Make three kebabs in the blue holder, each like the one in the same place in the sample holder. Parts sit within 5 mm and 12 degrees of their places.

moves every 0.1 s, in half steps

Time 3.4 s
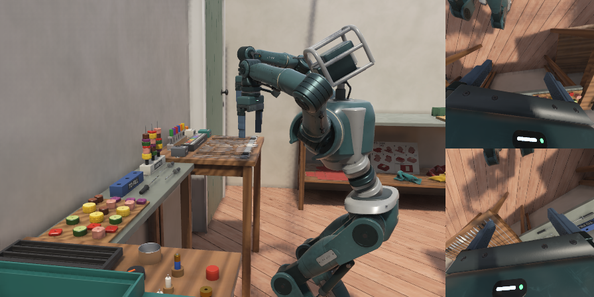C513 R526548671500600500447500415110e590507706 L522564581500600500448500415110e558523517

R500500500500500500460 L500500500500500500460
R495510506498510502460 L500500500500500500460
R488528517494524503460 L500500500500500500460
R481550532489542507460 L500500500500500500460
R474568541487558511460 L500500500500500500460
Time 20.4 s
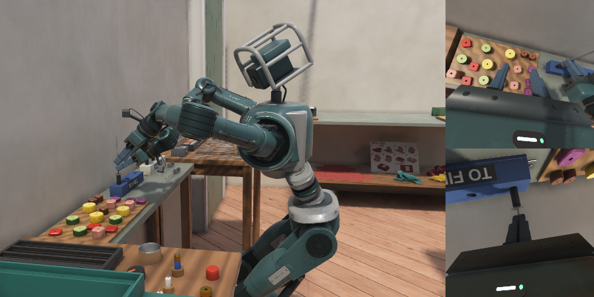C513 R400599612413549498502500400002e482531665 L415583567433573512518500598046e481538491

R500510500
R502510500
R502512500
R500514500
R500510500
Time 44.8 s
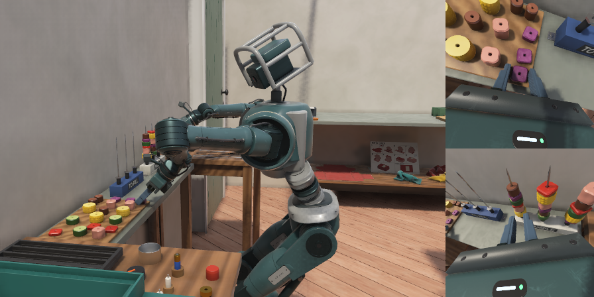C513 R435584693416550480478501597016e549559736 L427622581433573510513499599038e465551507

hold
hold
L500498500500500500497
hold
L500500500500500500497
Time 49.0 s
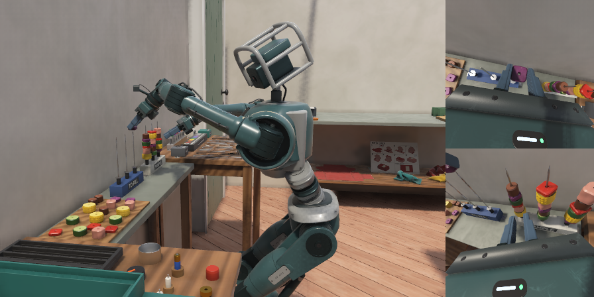C513 R435584693416550480478501597016e549559736 L407569652433573514519499598031e464532572

L500524500
L500536498
L498550498
L498570500
L500586502e490530501
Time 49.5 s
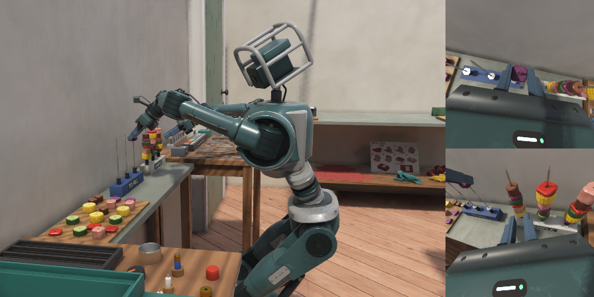C513 R435584693416550480478501597016e549559736 L407582652433573514519499598031e462536571

L500594500
L500590500
L500584500
L500574502
L500554500
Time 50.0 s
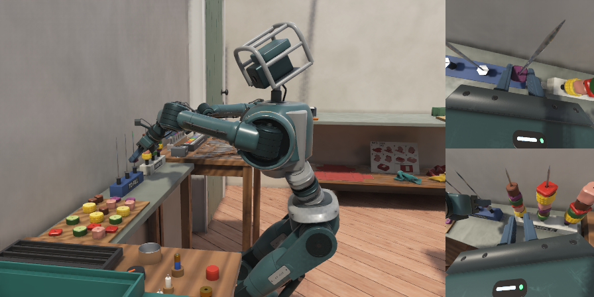C513 R435584693416550480478501597016e549559736 L407604652433573514519499598031e460546572

L500534500
L500516498500500502500
hold
hold
hold
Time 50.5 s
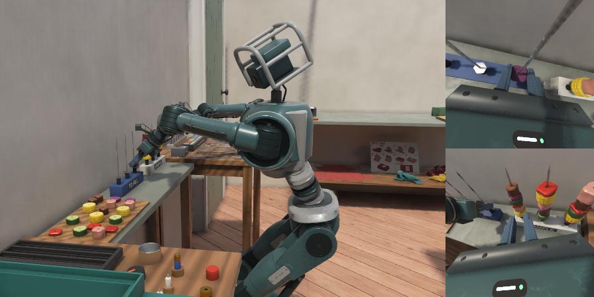C513 R435584693416550480478501597016e549559736 L407607652433572514520499598031e459548572

L500500500500500500517
hold
hold
hold
L512498497
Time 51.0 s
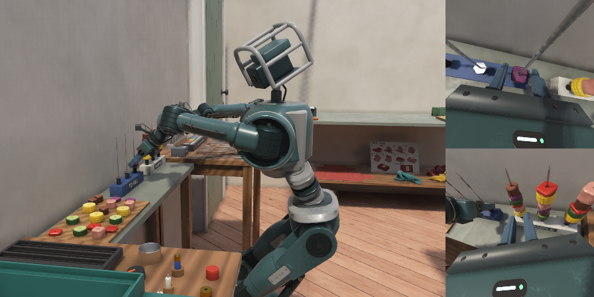C513 R435584693416550480478501597016e549559736 L407607652433572514519499598048e459548572

L535494494
L556492486
L567490475
L549494451500502500500
L520498426500506500500e488476424
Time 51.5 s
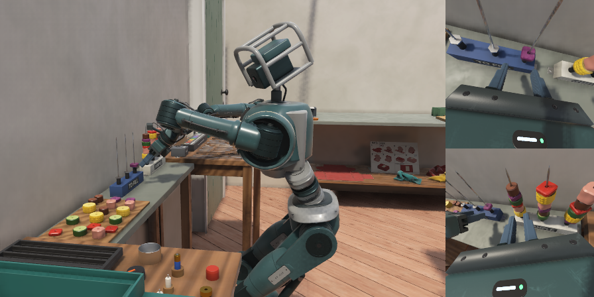C513 R435584693416550480478501597016e549559736 L420605644433572515521499598048e458543565

L494504401498508500500e488478400
L482506387498510500500e492486385
L476508381500510498500e499496371
L473508376500510498500e510498370
L475506377498510500500e521500376
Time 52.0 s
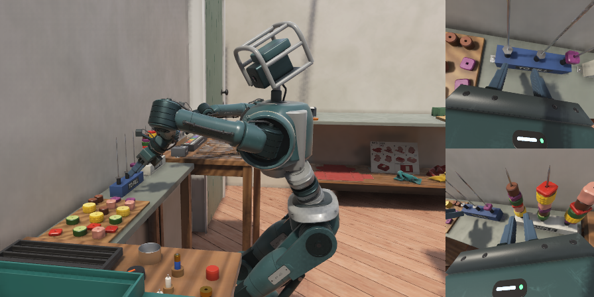C513 R435584693416550480478501597016e549559736 L415607614435573521530499596048e457540535

R500500500 L475506377498510500500e531504379
L475508377500510500500e541510382
L475508379500510500500e550510387
L475508377500510498500e557512395
L475506377500508498500e562514404
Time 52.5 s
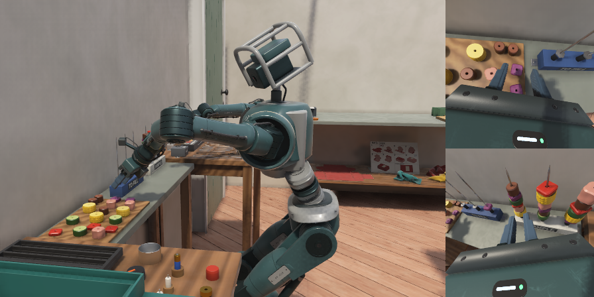C513 R435584693416550480478501597016e549559736 L408609582437573527538499592048e468542504

L477506379500510500500e568530407
L477508377498510500500e569538417
L478510381498510500500e568540429
L478512387500510500500e562538442
L482514404500510500500
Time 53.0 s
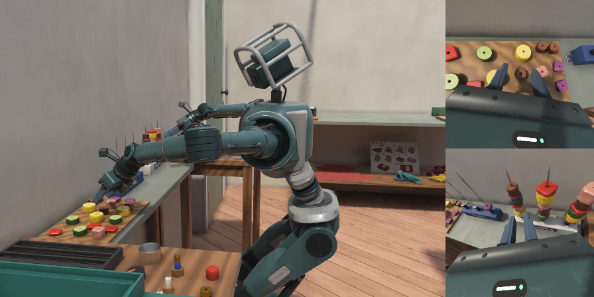C513 R435584693416550480478501597016e549559736 L402611552439573533546498589048e486551483

L486514426
L489512451498504500500
L493510469
L498506484500502500500
L499502494
